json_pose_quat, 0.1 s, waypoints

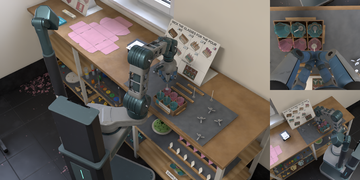R 459 -181 155, 0 0 -100, 92 38 0, 0, tips 0 -8 157, 8 0 158, 0 8 158, -8 0 158. Base. Camera -783 -666 1385, 62 35 -70, 46 -89 -4
{"arm": {"position": [0.459, -0.181, 0.155], "rotation": [0.001, -0.556, -0.831, 0.000], "gripper": 0.000, "thumb": [0.000, -0.008, 0.157], "index": [0.008, 0.000, 0.158], "middle": [0.000, 0.008, 0.158], "ring": [-0.008, 0.000, 0.158]}, "base": [0.000, 0.000, 0.000]}

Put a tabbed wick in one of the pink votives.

{"arm": {"position": [0.459, -0.181, 0.149], "thumb": [0.000, 0.002, 0.152], "index": [-0.008, 0.000, 0.149], "middle": [0.000, -0.009, 0.148], "ring": [0.007, 0.000, 0.149]}, "base": [0.000, 0.000, -0.001]}
